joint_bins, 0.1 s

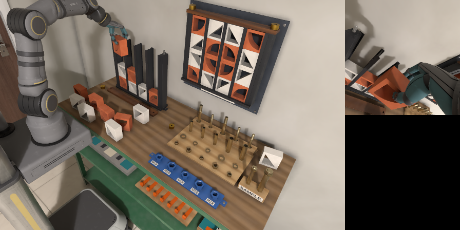R joints -30 8 -11 90 -32 52 50, 538 97 1166, 7 -8 -99, 95 -31 9, 23, tips 11 21 104, 18 57 105, 3 55 105. Torso joints 578. Base. Camera -175 -780 1599, 63 46 -63, 62 -78 4

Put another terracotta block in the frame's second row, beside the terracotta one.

141 138 129 110 149 128 98 25 128 128 128 128 128 128 128 128 128 128 128 128 128
